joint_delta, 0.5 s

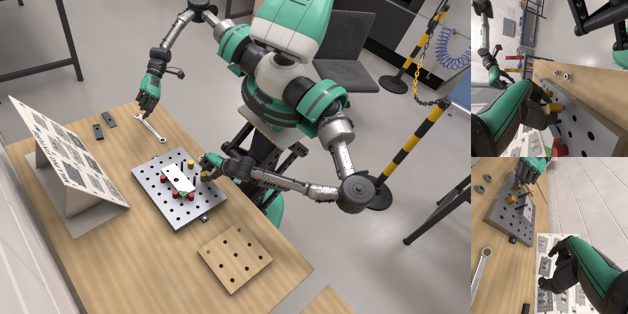R joints 57 101 -60 133 100 -21 -49, 444 -263 159, 57 -3 -82, 36 90 22, 32, tips 15 14 124, 15 79 125, 6 44 74, -10 40 67, -22 39 60. L joints 72 64 -84 126 99 -38 -80, 389 52 67, 48 -29 -83, 46 88 -5, 9, tips 15 -31 124, 15 -65 125, 6 -45 62, -10 -43 56, -22 -42 51. Torso joints 273. Base. Camera 850 564 970, -51 -43 -75, -75 64 14

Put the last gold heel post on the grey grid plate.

Rt500500500i500500500m500501500r500500500l500500500 L507496472492498518489491t499489497i501510497m500501500r500500500l500500500 B500500500
